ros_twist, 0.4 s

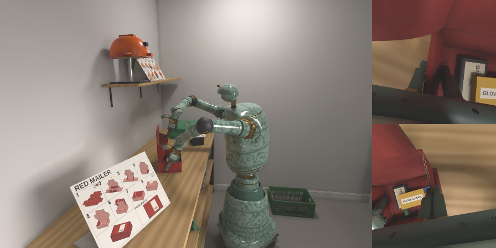R 599 -80 188, 37 -6 -93, -5 -100 4, 2. L 609 135 34, 48 -4 -88, -9 -100 0, 28. Base. Camera 579 1560 668, -7 -97 -23, -100 8 -3

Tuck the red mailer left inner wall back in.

right_twist: {linear: {x: 0.000, y: 0.000, z: 0.000}, angular: {x: 0.00, y: 0.00, z: 0.00}}
right_gripper: {position: 0.000}
left_twist: {linear: {x: 0.002, y: 0.015, z: -0.001}, angular: {x: -0.01, y: -0.01, z: 0.00}}
left_gripper: {position: 0.008}
cmd_vel: {linear: {x: 0.000, y: 0.000}, angular: {z: 0.000}}
